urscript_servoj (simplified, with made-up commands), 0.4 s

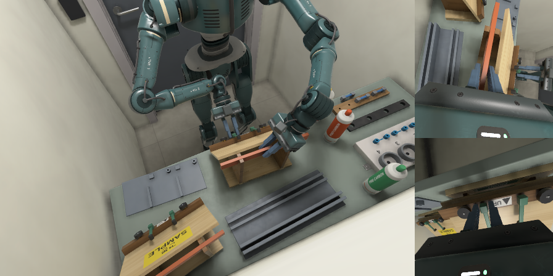R joints 56 35 -109 124 -9 -93 -72, 408 -113 69, 82 -5 -56, 6 100 0, 22. L joints 76 3 -70 48 -85 72 -54, 579 -84 194, -4 -58 -81, -100 6 1, 17. Torso joints 484. Base. Camera 839 -321 842, -51 12 -86, 38 92 -10
right: servoj([0.9849, 0.6094, -1.8983, 2.1571, -0.1580, -1.6175, -1.2605])
right: rq_move(205)
left: servoj([1.3215, 0.0478, -1.2254, 0.8423, -1.4758, 1.2650, -0.9510])
left: rq_move(215)
set_torso([0.484])
set_base([0.000, 0.000, 0.0000])

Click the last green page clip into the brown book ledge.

right: servoj([0.9821, 0.6101, -1.8994, 2.1850, -0.1600, -1.6457, -1.2649])
right: rq_move(198)
left: servoj([1.3268, 0.0565, -1.2238, 0.8582, -1.4743, 1.2702, -0.9405])
left: rq_move(199)
